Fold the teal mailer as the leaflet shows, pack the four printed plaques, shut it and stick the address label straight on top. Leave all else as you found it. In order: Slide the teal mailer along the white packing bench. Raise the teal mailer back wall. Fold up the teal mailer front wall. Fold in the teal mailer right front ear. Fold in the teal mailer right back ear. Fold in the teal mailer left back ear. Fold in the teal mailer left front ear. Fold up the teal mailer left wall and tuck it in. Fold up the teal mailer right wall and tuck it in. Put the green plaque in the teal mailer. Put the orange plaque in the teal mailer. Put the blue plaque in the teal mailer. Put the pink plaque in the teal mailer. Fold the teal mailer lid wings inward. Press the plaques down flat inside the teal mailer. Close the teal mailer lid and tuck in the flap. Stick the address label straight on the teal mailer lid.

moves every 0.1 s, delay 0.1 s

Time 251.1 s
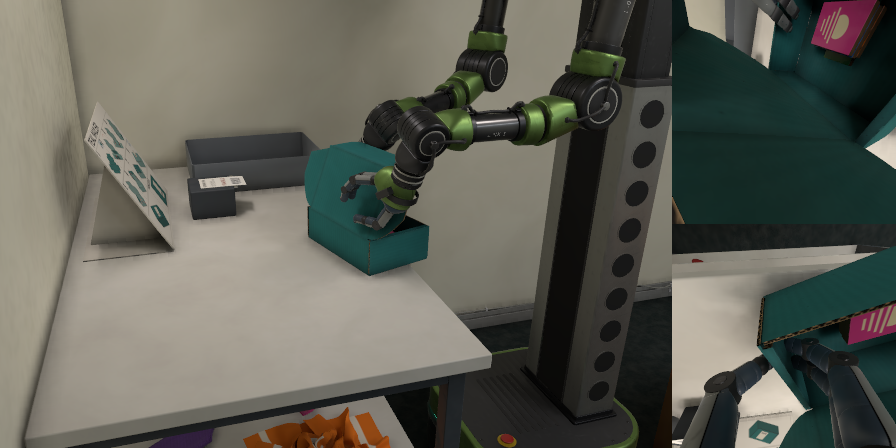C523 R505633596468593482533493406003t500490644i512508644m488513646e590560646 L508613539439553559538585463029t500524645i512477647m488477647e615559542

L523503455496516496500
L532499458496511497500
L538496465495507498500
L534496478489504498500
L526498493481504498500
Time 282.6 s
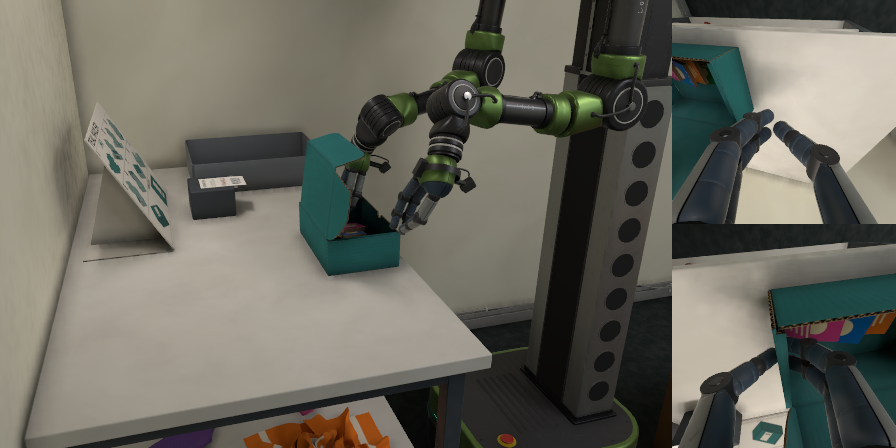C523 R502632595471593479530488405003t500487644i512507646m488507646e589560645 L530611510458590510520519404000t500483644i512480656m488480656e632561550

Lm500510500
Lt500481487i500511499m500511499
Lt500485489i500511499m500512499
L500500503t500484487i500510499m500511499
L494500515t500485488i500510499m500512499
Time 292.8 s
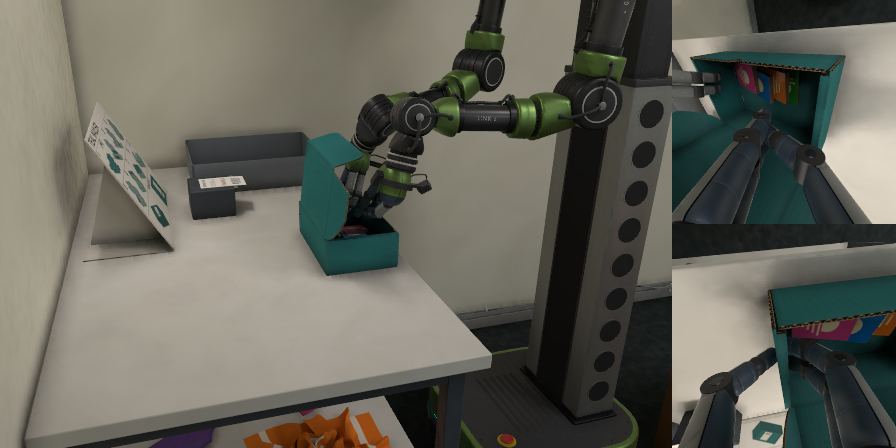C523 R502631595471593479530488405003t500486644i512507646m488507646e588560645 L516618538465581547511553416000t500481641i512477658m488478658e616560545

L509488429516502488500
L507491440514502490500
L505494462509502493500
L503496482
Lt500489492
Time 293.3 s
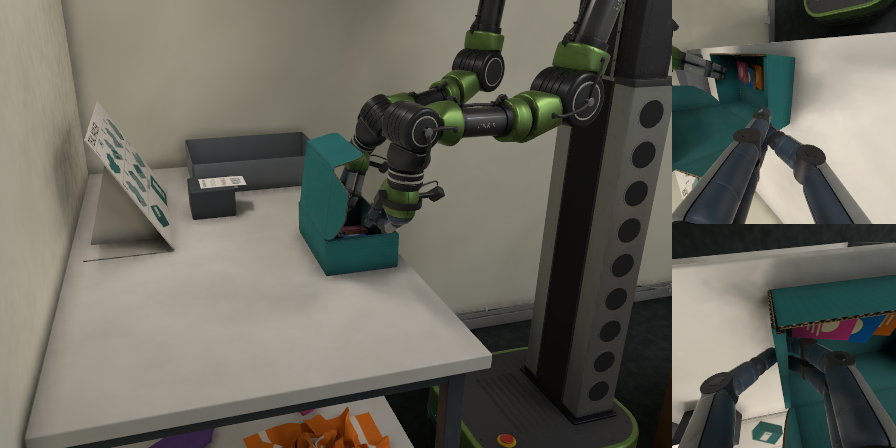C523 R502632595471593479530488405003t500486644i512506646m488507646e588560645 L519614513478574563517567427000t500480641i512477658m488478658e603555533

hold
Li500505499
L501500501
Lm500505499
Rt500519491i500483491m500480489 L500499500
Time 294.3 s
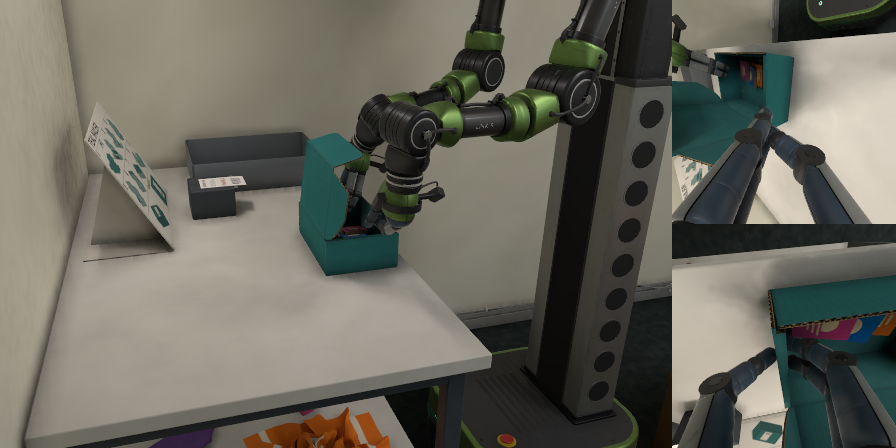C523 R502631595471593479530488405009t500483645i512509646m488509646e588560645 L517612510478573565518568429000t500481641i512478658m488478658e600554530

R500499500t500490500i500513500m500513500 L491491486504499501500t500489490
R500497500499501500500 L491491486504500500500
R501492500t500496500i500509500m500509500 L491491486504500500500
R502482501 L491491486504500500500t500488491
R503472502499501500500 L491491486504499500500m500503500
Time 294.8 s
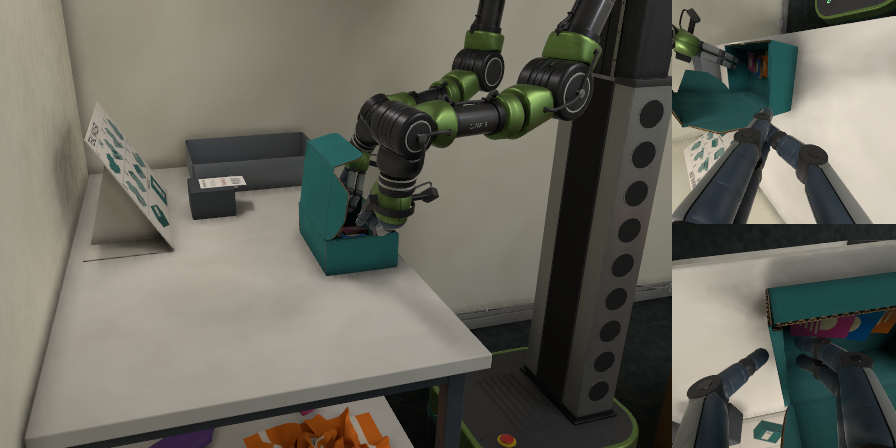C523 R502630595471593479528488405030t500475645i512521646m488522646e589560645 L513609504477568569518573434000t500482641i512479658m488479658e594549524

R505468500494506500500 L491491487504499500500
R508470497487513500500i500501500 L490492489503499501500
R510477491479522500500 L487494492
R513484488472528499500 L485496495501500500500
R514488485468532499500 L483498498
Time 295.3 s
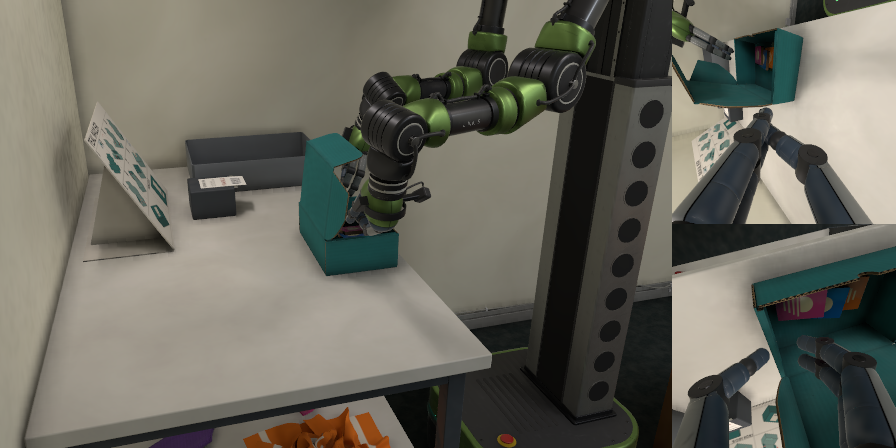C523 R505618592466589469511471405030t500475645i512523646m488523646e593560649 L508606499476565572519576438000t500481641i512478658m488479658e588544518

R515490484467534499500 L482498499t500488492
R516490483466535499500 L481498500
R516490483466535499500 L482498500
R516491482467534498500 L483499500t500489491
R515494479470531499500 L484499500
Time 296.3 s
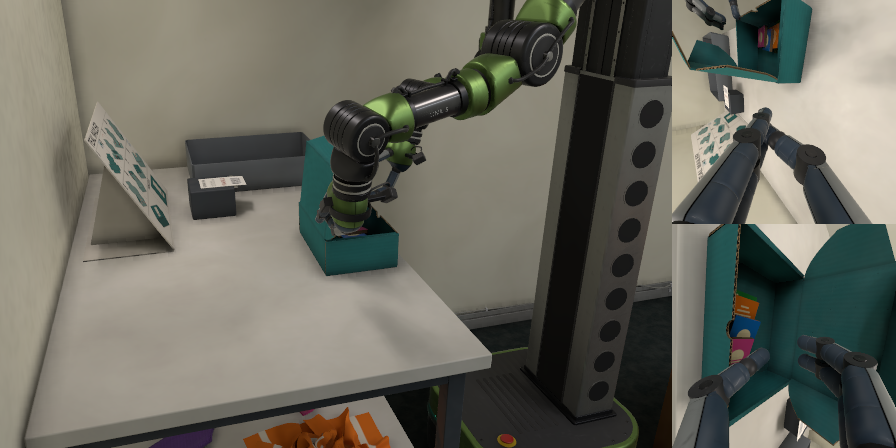C523 R515615571432556453454417468030t500475645i512523646m488523646e601561656 L496606498477565573519576438000t500480641i512478658m488478658e576534513

R503504489
Li500504499
hold
R501499502
hold
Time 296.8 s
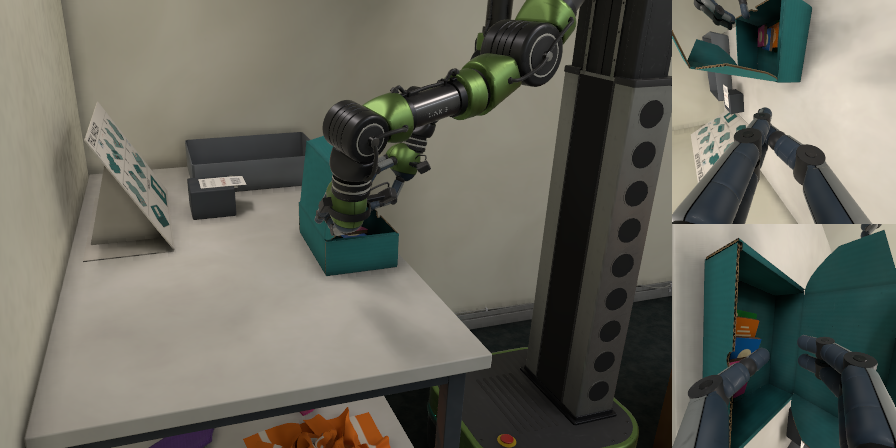C523 R516616567432556453454417468030t500475645i512523646m488523646e600561655 L496606498477565573519576438000t500481641i512478658m488478658e576534513

R501502501 L500500505
R500506501 L498502511i500504499m500505499
R500511501 L497505519t500488492i500504498
R500515502 L495507525
R501516503 L495508529t500488493
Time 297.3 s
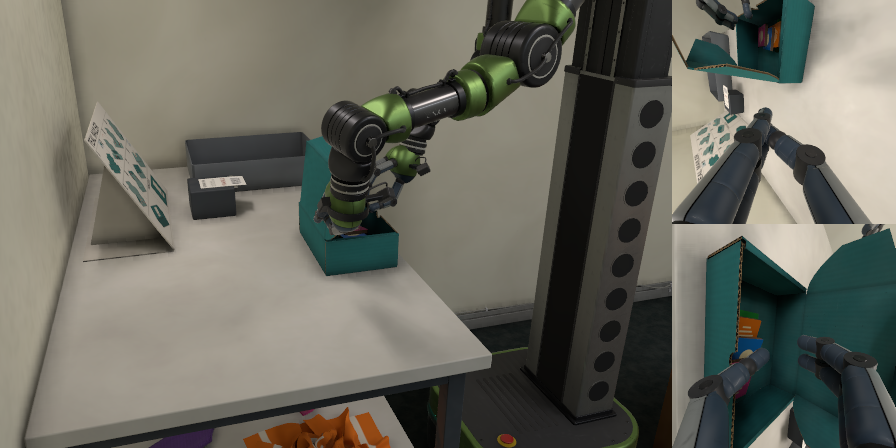C523 R516619567432556453454417468030t500475645i512523646m488523646e600561654 L495607501477565573519576438000t500480641i512479657m488478658e576535516

R502514503 L494508530500499501500t500489493i500506498m500505500
R502511503 L495507526i500506499
R503509502t500500501 L497506520t500491494
R502508503 L498504513500500500500i500506500m500504500
Li500511498
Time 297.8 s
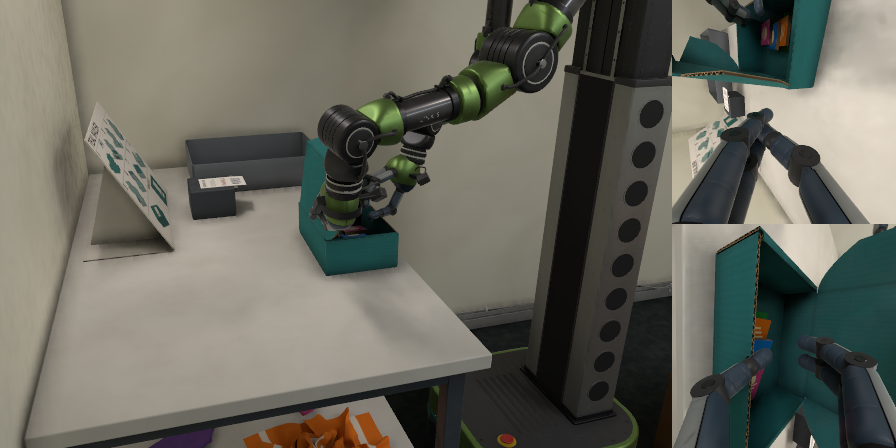C523 R517623567432556453454417469025t500481644i512523646m488523646e600561654 L492610512476564572519576438000t500478641i512479656m488476658e577538521

Rt500493502 Lt500492494i500510499
Rt500490503 Li500508499m500506500
Rt500489503 Li500506500
Rt500487503 Lm500505500
Rt500486503 Lt500492493
R501506502t500485503 L501499501i500507499
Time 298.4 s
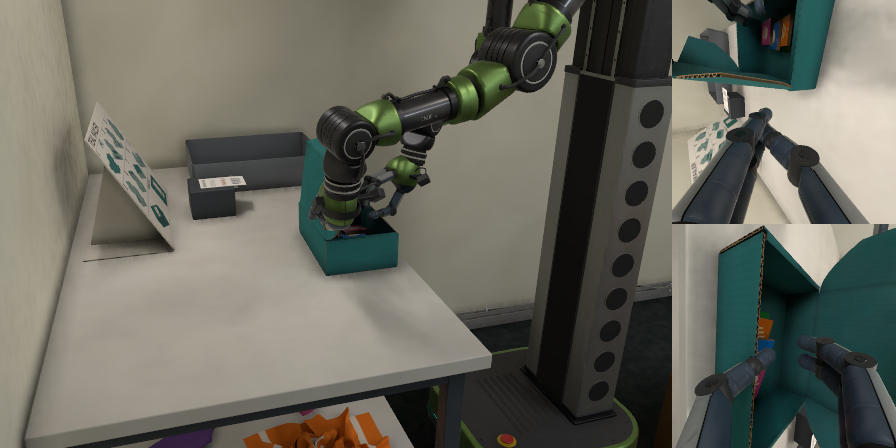C523 R517624567432556453454417468024t500482644i512523646m488523646e600561654 L492611513476564573519576438000t500478641i512478657m488476658e576538521

R502508503t500484503 L502499501m500506499
R503511503t500484503 L507501502500499500500t500491492
R503512503t500482503 L512502503
R503513504t500481503 L520504506500497500500i500506500
Rt500479504 L524504507500496500500t500490493m500505500
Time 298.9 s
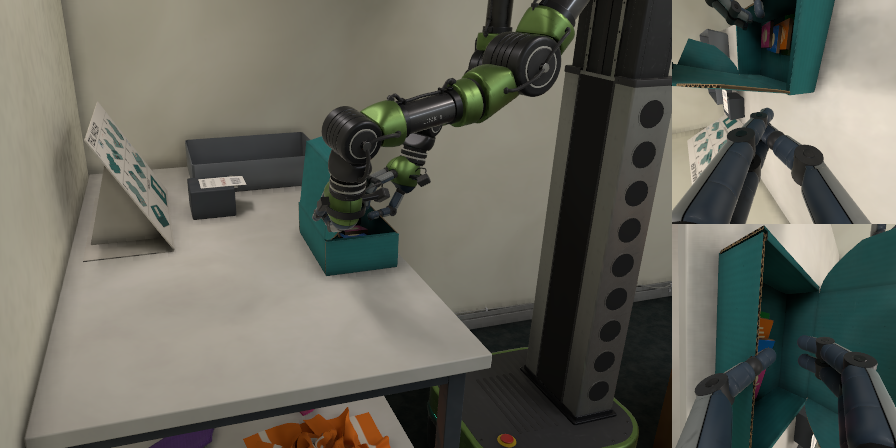C523 R517624567432556452454417468023t500483644i512523646m488523646e599561654 L496611514475565572520576439000t500480641i512479657m488477658e580541523

Rt500477504 L527506510501493500500
Rt500475504 L526506512502491501500i500505499
R502512503t500473504 L525507516503489501500t500490492i500507499
Rt500472504 L523506519504488502500t500491492i500505499m500503500
Rt500470504 L519504523505487502500i500503500
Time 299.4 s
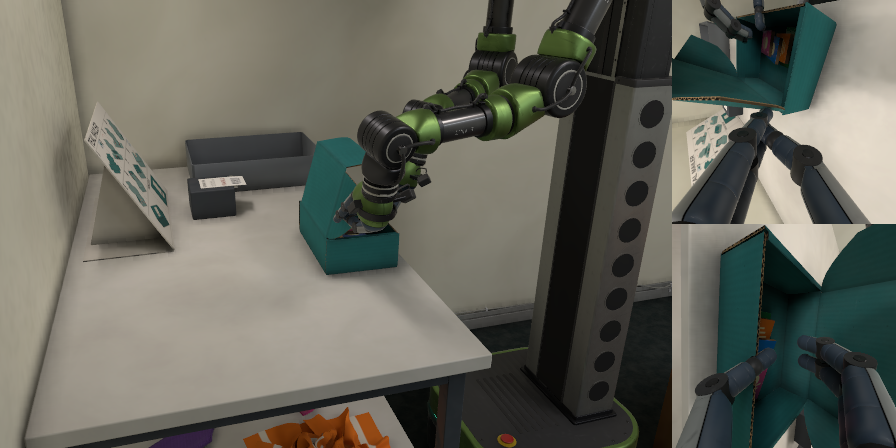C523 R517624567432557453453418468023t500483644i512523646m488523646e599561654 L506614519464562569527578444000t500479641i512479657m488477658e596552530

Rt500469504 L514502527505486503500t500491492i500502500
Rt500468503 L507499529505485503500i500501500m500505499
Rt500468503 L501496530505484504500i500507499
Rt500468503 L496494530505484504500t500489491
Rt500468502 L494493530505485504500
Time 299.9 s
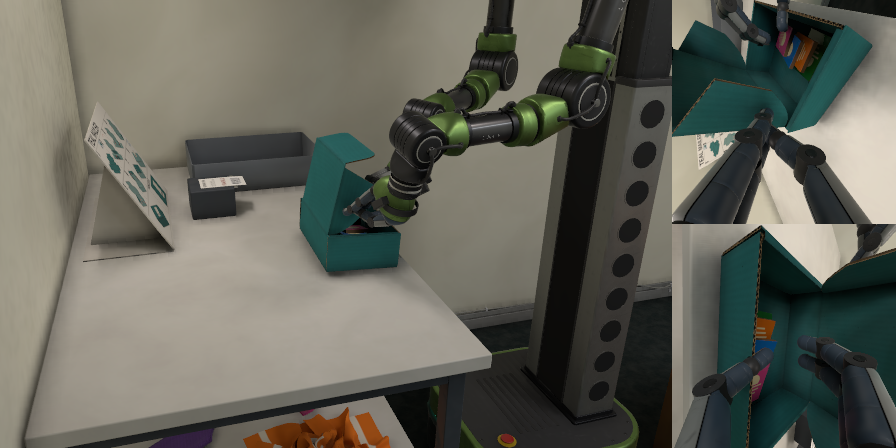C523 R517623567433557453453418468027t500479645i512523646m488523646e599561654 L510613530446556563535583457000t500481641i512481657m488479658e610558539

Rt500467502 L493494530504487503500t500488490
L493495529503488503500i500505499
Rt500467502 L492496527503491502500t500488489m500502500
L493497523502493502500
Rt500467502 L495498514
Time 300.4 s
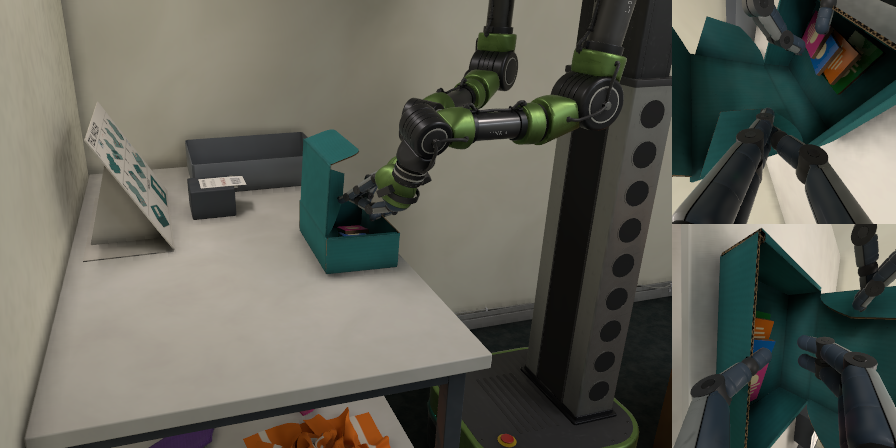C523 R517623567433557453453418468028t500477645i512523646m488523646e599561654 L507611542434551555538586467000t500482641i512480657m488481657e618560545

Rt500467502 L497499506501498501500
hold
Rt500467501
Lt500487491
Rt500467501
L499502495499502499500
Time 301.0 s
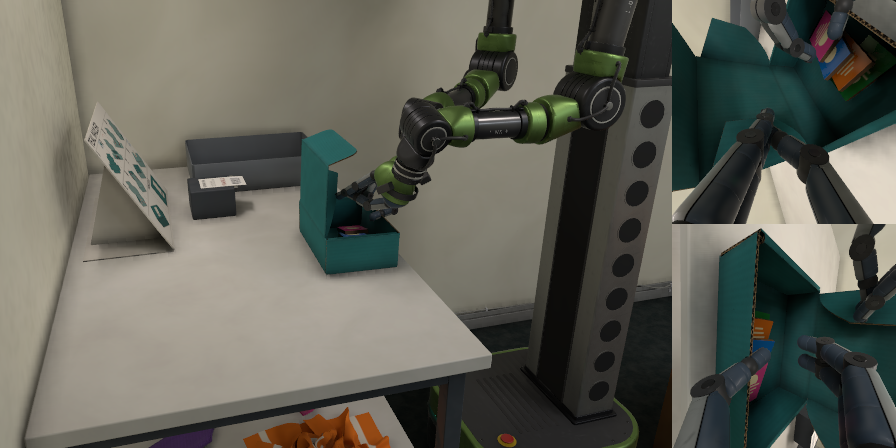C523 R517623567433557453453418468029t500477645i512523646m488523646e599561654 L507610543432549555538587468000t500482641i512481657m488481657e619560545

R501514504t500467501 L501503486499505499500t500487491
R501513503 L504505475498509498500t500487492
R500512503 L507507465497513497500
R500511503 L512508459496516496500i500505498
Rt500469501 L518506456495516496500t500488492i500506498
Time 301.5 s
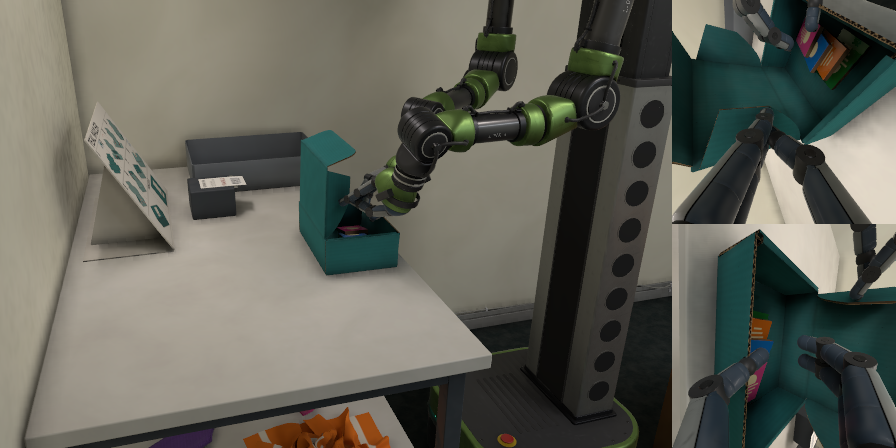C523 R517622567433557453453418468032t500473646i512523646m488523646e599561654 L509612532442553562535585460000t500481642i512480657m488479658e613559541

R500510503 L527502457496513496500i500506497
R500507503t500472501 L538495460t500488493
R500501502t500474501 L543489465t500489493
R499493502t500477501 L543486474t500490493i500507498
R499484506t500482500 L534488483t500492493i500505500m500505499
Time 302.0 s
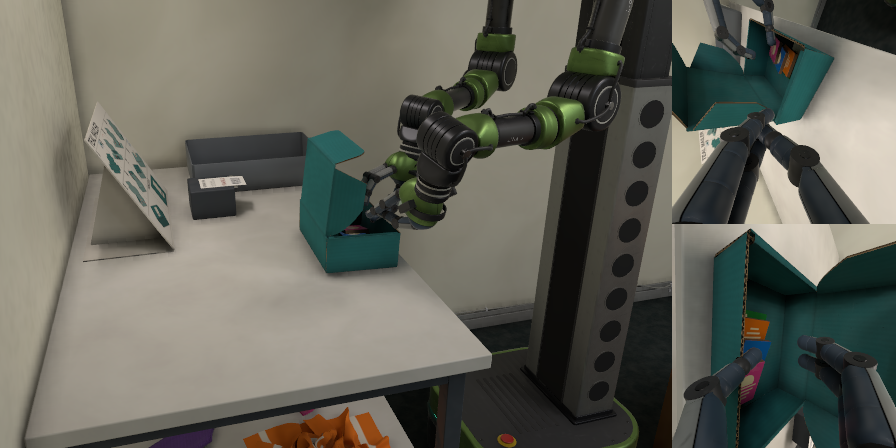C523 R516621566433557453453418468044t500461648i512523646m488523646e599561654 L525610515451557566533582453000t500478641i512480656m488476658e616559538

R499475513t500489500 L522491492
R499471520t500500499 L511495498t500492494i500506500
R500473526t500515499 Lt500491494i500509499m500506499
R500481524t500522498 L502499501i500507499
R500490516t500519498 Li500506500
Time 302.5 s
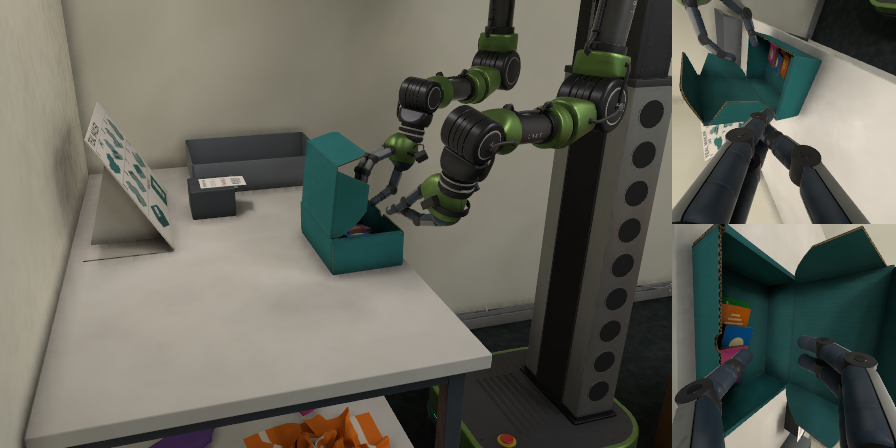C523 R516611574432556452454417468042t500464647i512523646m488523646e604561659 L530608513451557566533582453000t500479642i512480657m488477658e619560539

Rt500512499 Lt500490494
hold
R501500500 Lt500490494i500507499
Lt500491494i500508499
Lt500491493i500504499m500508499
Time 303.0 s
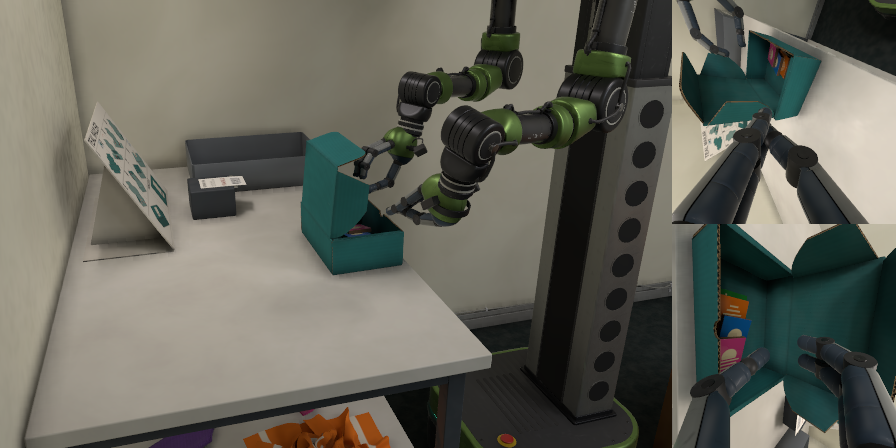C523 R515610576432556453454417468030t500476646i512523646m488523646e605561660 L530608513451557566533582453000t500479643i512478658m488477658e619560539

Lt500504502i500495500m500499500
Lt500536513i500482500m500482500
Lt500568512i500459495m500453492
Lt500590499i500450489m500450490
Lt500563492i500462489m500466491
Lt500536489i500480492m500480492
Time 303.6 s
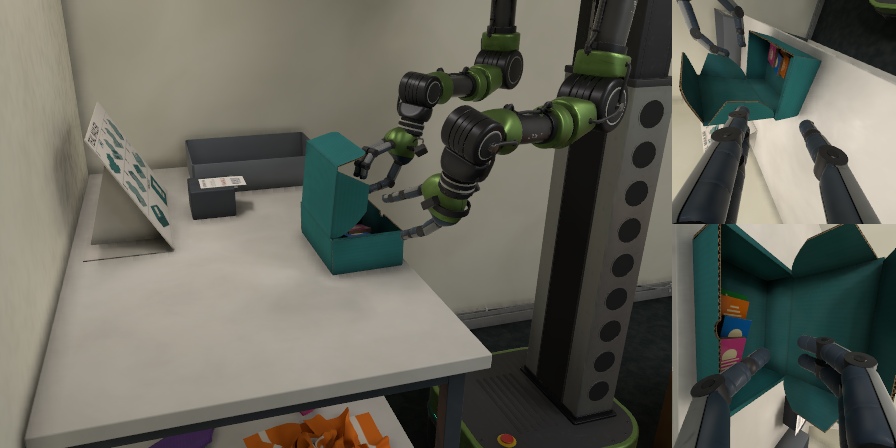C523 R516610576432556453454417468030t500476646i512523646m488523646e605561660 L530608513451557566533582453101t500556653i512437653m488439653e619560539

Lt500513495i500492497m500485493
Lm500488495
R500499504499500499500t500496500i500504500m500504500 L501499501501499499500t500497500i500504500m500499497
R498498517495499492500t500488500i500512500m500513500 L502498502506493494500t500487500i500514500m500510498
R496495533490498485500t500480499i500520500m500520500 L503496503513486487500t500488500
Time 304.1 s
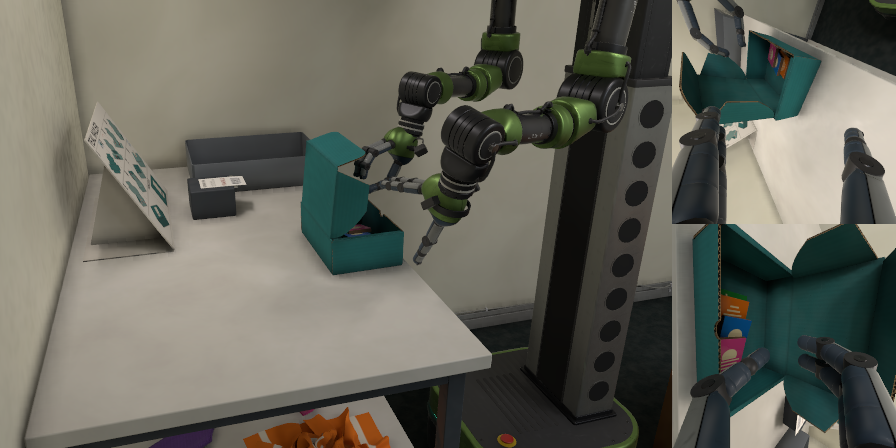C523 R515610576433556452453417469034t500474646i512525646m488525647e605561660 L530608513451557566534582454126t500574646i512428648m488429649e618559539

R493492550484496476500t500482500i500518500m500518500 L504493505520478480500t500492499m500506498
R491490561479496471500 L505491507525472476500t500491499i500507499m500508499
R486487563476497467500t500495500 L506491508525465479500t500490499i500509499m500509499
R481484561474500466500 L506491508523460484500t500490500i500510500m500510500
R474480555473509470500 L506491509524457487500t500488500i500511500m500511500
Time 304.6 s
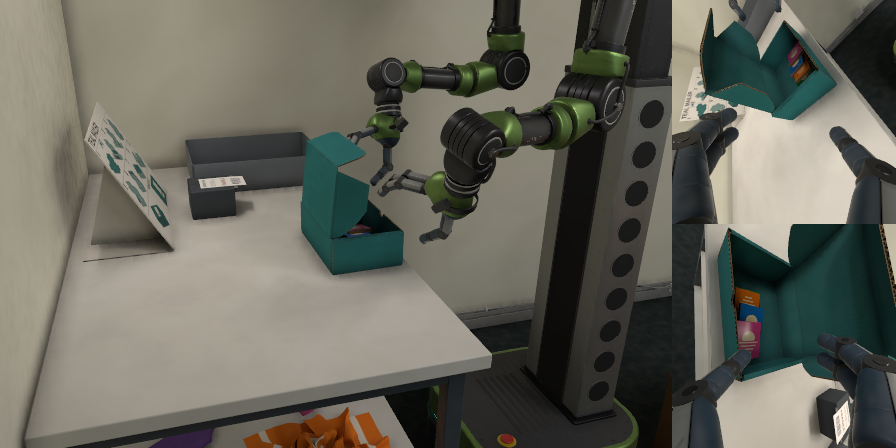C523 R512607598459562434425435486074t500454646i512545646m488544647e603561656 L531605515441552562566575499094t500556645i512445647m488445647e619559538

R469478549472519474500m500501500 L505489509527456486500t500496500i500502500m500503500
R467477539473528474500 L499486508534456484500t500485500i500510500m500511500
R467478529475531471500 L493483505539458481500t500499500i500500499m500501500
R473481516480527470500 L489484503538466481500t500487499i500510500m500511500
R479485505484520471500 L488486501534475483500t500503500i500501500m500499500
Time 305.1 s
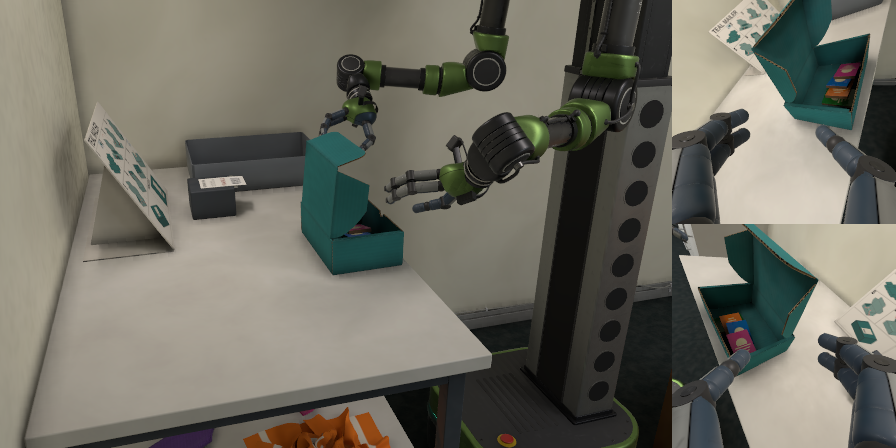C523 R499597616458549424409475534075t500453646i512545646m488545647e591561656 L530599518420547538558542570072t500544646i512454647m488455647e626561544

R483488499487515472500 L487487500530482485500
R484488497487512472500 L487487500530484485500i500497500
R482486495486511465500 L483483501536485479500
R478483493487510457500 L479480501542486472500
R477483489494508454500 L475479502539491466500
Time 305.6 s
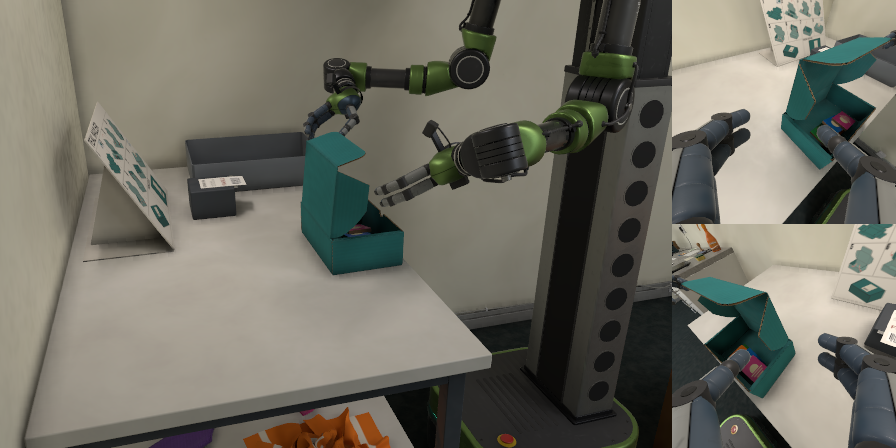C523 R491591615465551422419526553075t500453646i512545646m488545647e580559658 L524593518423551540538486591074t500546646i512455647m488455647e620560539

R478486485505506455500 L473482504532494461500
R482490481516509458500 L473487507519491456500
R485493478525514461500 L474491510507485452500
R488494476531518462500 L476493512499481450500
R489495476533520463500 L476494514496479449500
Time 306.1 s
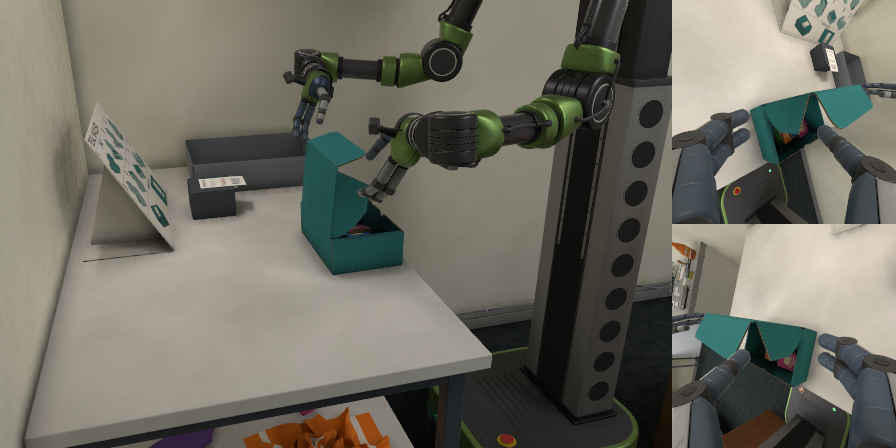C523 R482588608494576436459557571075t500453646i512545646m488545647e564554655 L512588521455575549497444583074t500546646i512454647m488455647e606556531

R488496476533520464500 L475495514495478449500
R487498476533520465500 L474497513494479449500
R487498478530517469500 L476498511495481454500
R490498482525514474500 L480498509496484462500
R495497489516510484500 L489497506497489476500
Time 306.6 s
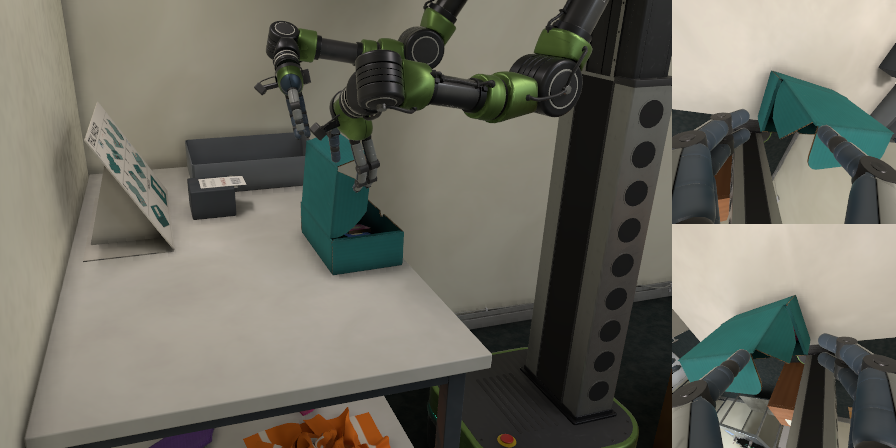C523 R477587599528593475506525597075t500453646i512545646m488545647e546543645 L502588526507593536440475576074t500546646i512454647m488455647e586546529

hold
R503497499502502498500
L503498501
hold
hold
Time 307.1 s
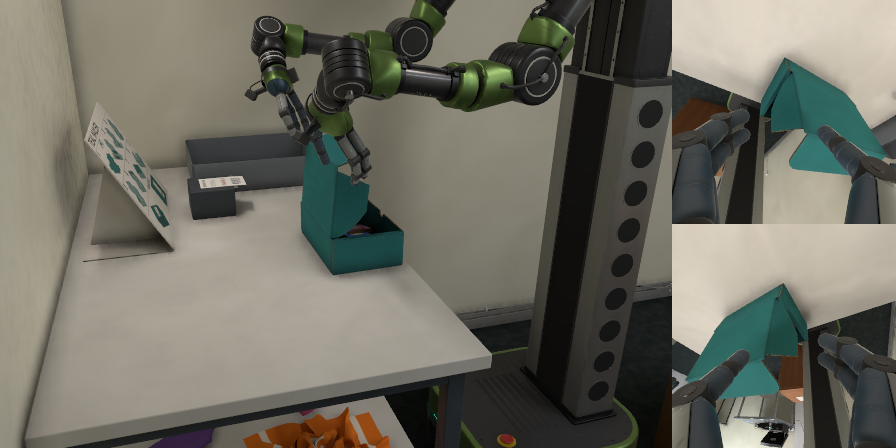C523 R477587597537591482514514598075t500453646i512545646m488545647e544541643 L501587527519592535432486572074t500546646i512454647m488455647e582544528

hold
L500500500
R501501501 L500500500
L501500500
hold
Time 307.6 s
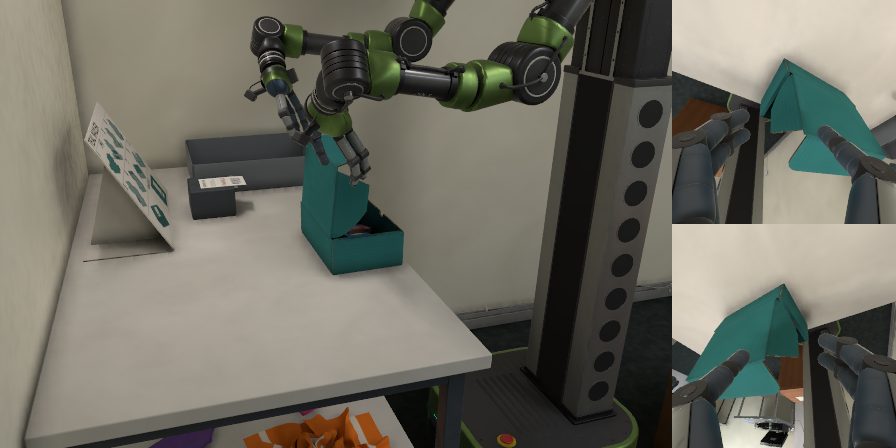C523 R476587597537591482514514598075t500453646i512545646m488545647e543541643 L500587527519592535432486572074t500546646i512454647m488455647e582544528

hold
hold
R503507495 L499507506
R507515488 L498515513
R512522480500500501500 L498522522
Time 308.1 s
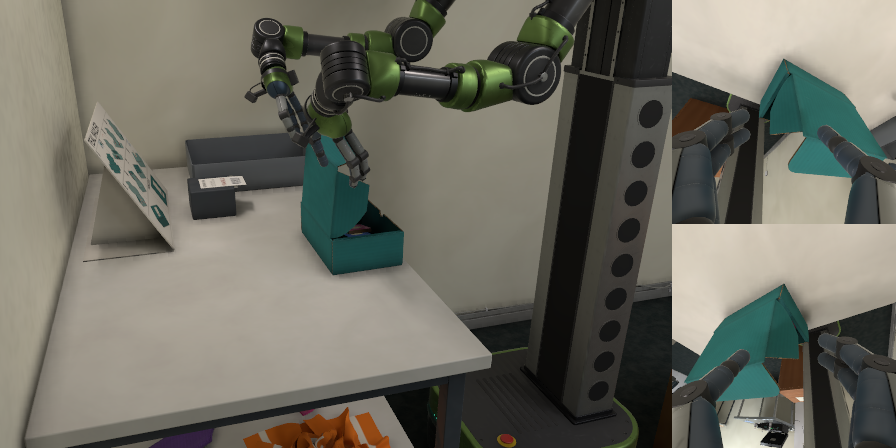C523 R477590595537591482514514598075t500453646i512545646m488545647e544541642 L500590528519592535432486572074t500546646i512454647m488455647e582544529

R515523476 L498523528499501501500
R517519474499500502500 L499519531499501502500
R519512474499500504500 L500513532499500504500
R521508479498500506500 L504509529498500507500
R523507486497500510500 L510508526497500510500
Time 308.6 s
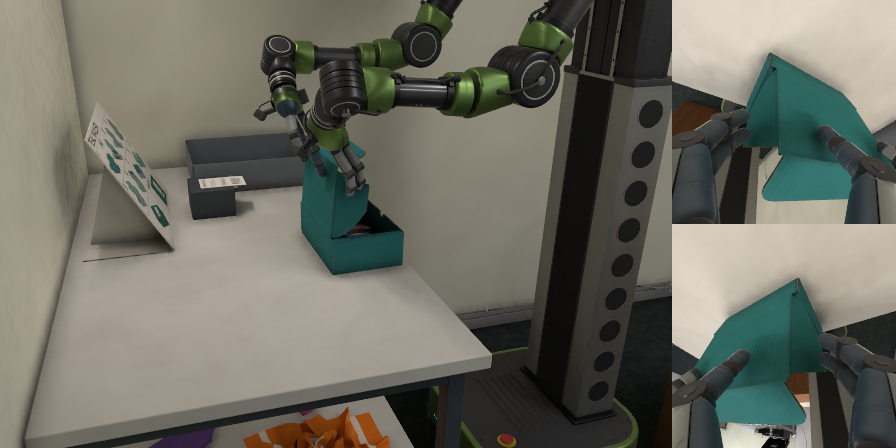C523 R483597585533592481513515598075t500453646i512545646m488546647e550545639 L499597541515593534433485573075t500546646i512454647m488454647e585548535

R525509494495500515500 L517509520495500515500
R527511500493500519500 L522511516494500519500
R528513505492500523500 L525513512493500523500
R528515507491500525500m500498500 L526516510492500525500m500502500
R526518508491500527500 L526519509491500527500
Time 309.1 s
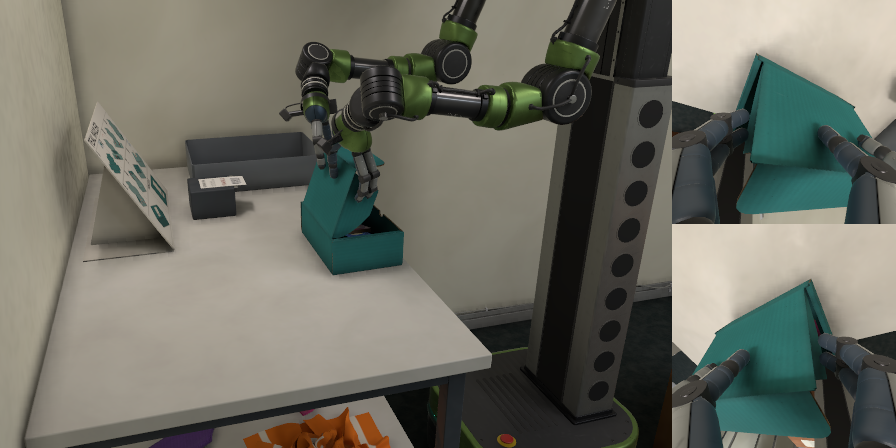C523 R494602584506596472507527596076t500453646i512545646m488547647e573556646 L507603547488596525439473575075t500547646i512454647m488453647e607558543

R524521507491501527500 L524522509491500528500
R522522507491501528500m500498500 L522524508491500528500
R521523506491500528500 L520525507491500528500
R518521506492500525500m500497500 L518523505491500525500m500502500
R514518505493501521500 L515520504493500521500
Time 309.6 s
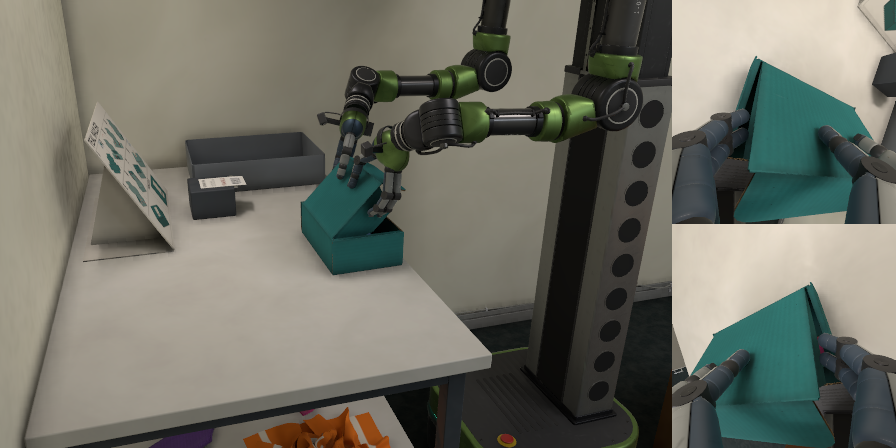C523 R502611586468586461493539592075t500453646i512545646m488546646e599561655 L515612550451586513453461579076t500547646i512454647m488454647e634561550

R508512503495501514500 L509513502495500513500t500499500m500503500
R504506502 L505508501m500502500
Lt500495500i500503500m500503500
Lt500492500i500506500m500506500
Lt500491500i500506500m500507500
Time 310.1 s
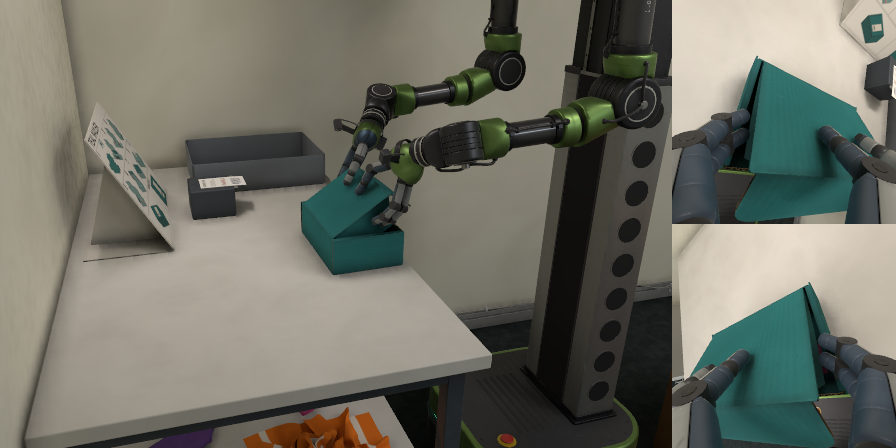C523 R504615587458580458489542590075t500453646i512545646m488545646e605561657 L517615550441580510458459581073t500546646i512457647m488455647e639561551

hold
Rm500498501 Li500503500
hold
R502498500 L501500500t500497500i500501500
Lm500502500
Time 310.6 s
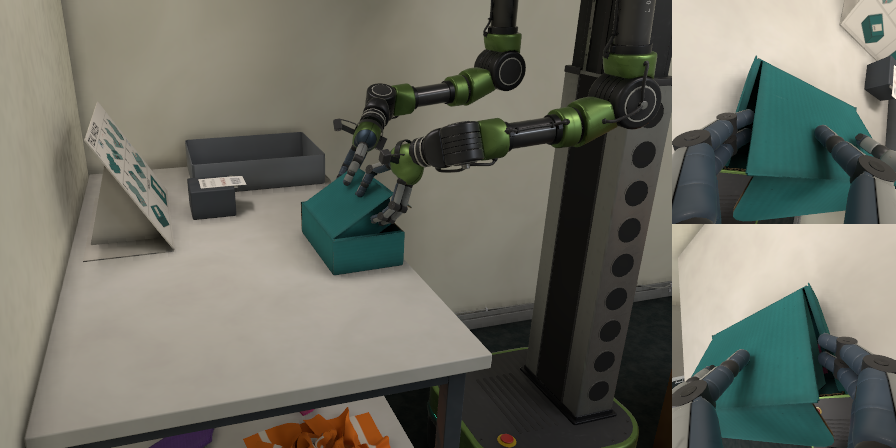C523 R504614587458580458489542590075t500453646i512545646m488545647e605561657 L517615550441580510457459581066t500543646i512460647m488459647e639561551

Lt500498500
R502499500 Li500500499
Rm500498499 Lm500501500
Lt500499500
hold
R500497499504497500500 L500499500496503499500i500499501
R498492498512490501500 L498495500490509496500t500501500i500497501m500499500
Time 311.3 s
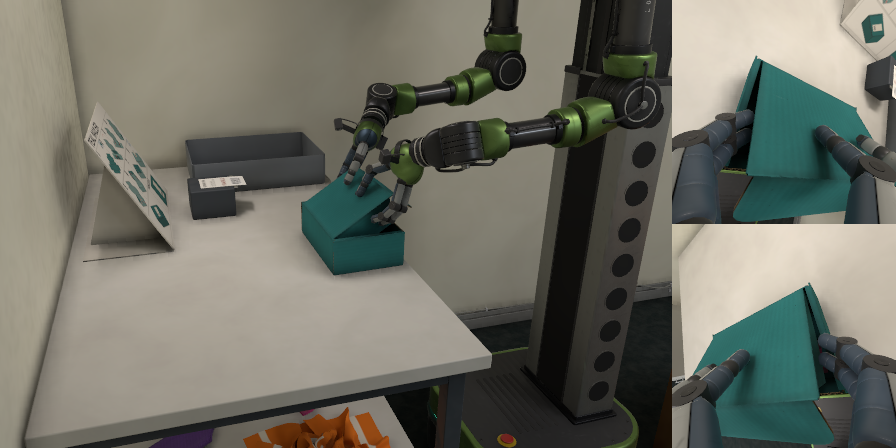C523 R504614587458581458488541590075t500453646i512545646m488545646e605561657 L517615550441580509458460581067t500544646i512460646m488458647e639561551

R494486497521482502500 L496491499482516491500t500503500i500495500m500497500
R491480496529475502500 L494488498474522487500i500495500m500496500
R490477496532472505500 L492487498471525485500t500503500
R491475496529469509500 L492486498473524484500t500503500m500498500
R495474496519468514500m500500501 L492486497479520484500m500499500
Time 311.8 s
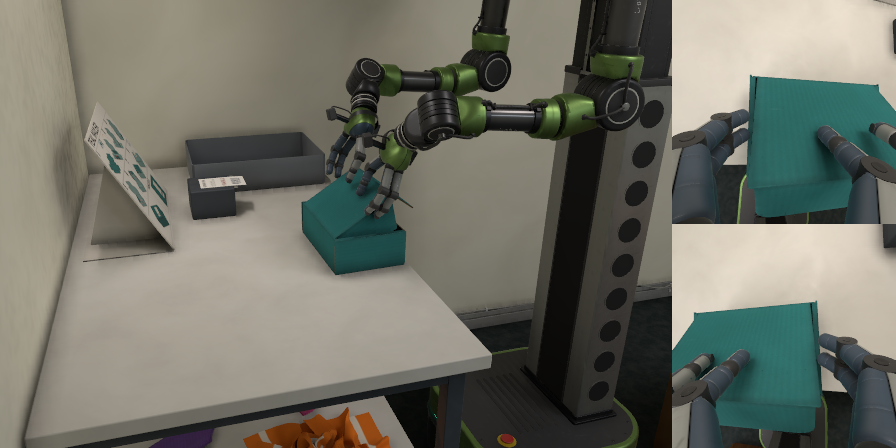C523 R501607585464590477455504589074t500453646i512545646m488544646e591560651 L514611549456590496482496598076t500547646i512454647m488454647e627561549

R500473495506466520500m500501500 L493486497488513484500
R508472495495465524500 L494487497495507486500
R518473495489465526500m500501500 L494489498500503488500
R528478495489470524500 L496492499502501491500
R537489494492476519500 Lt500499500
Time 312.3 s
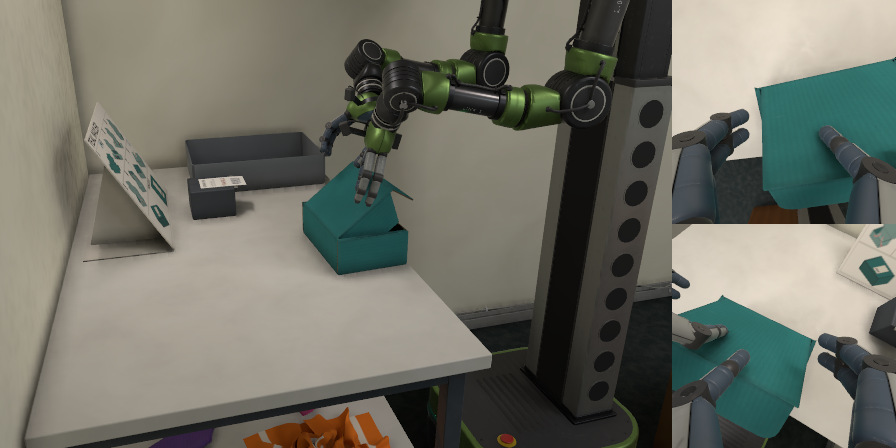C523 R504595583451574455420482557075t500453646i512545646m488545647e596561653 L511606548474596491495508600077t500548646i512454647m488454647e612559547

R539502493495483514500 L499498500
R532516492498489508500
R521523492500493505500 L500499500
R509523493501495503500 L499499499
R502517495501496502500 L493498499502499500500
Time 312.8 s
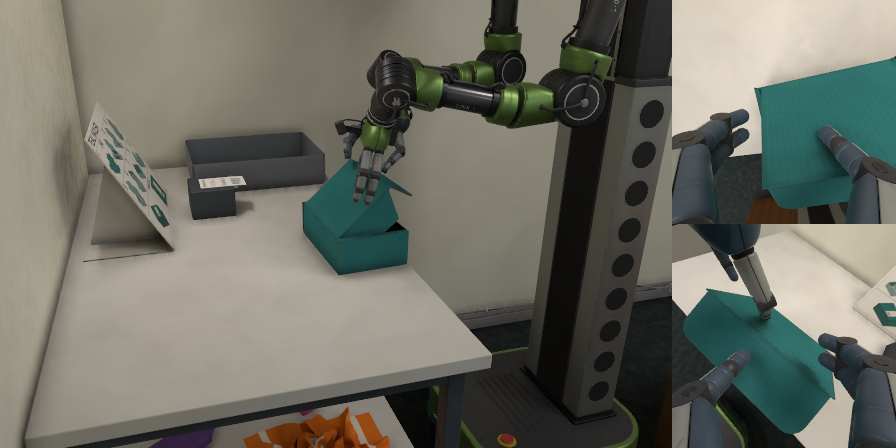C523 R516600579450566443414473543075t500453646i512545646m488546647e605561658 L511605548476597492495507600076t500548646i512454647m488454647e610559546

R500510497 L482498500505498501500t500499500
R499505499501499501500 L470502503510497503500
L458510508515496505500
L452522513516496506500
L451532516512497505500
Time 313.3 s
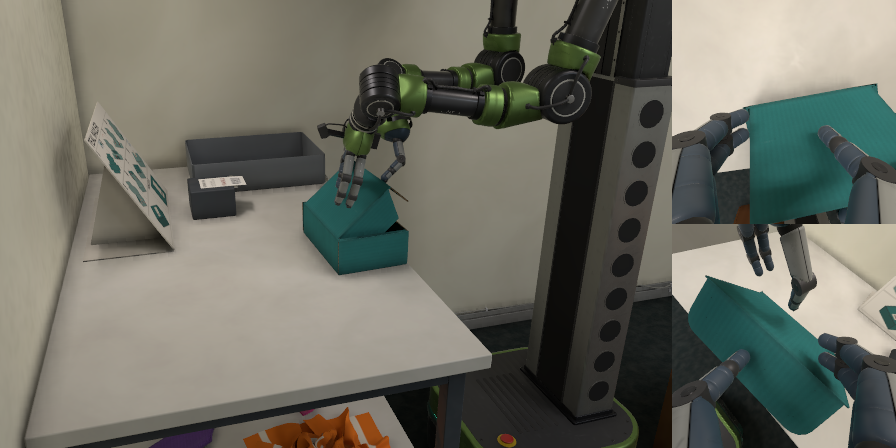C523 R516603578451566443413471541075t500453646i512545646m488546647e604561657 L497609550472596506490491599076t500547646i512454647m488454647e600555544

L457540517
L466543516502499502500
L476541514
Rt500501500 L485536512
L493527509
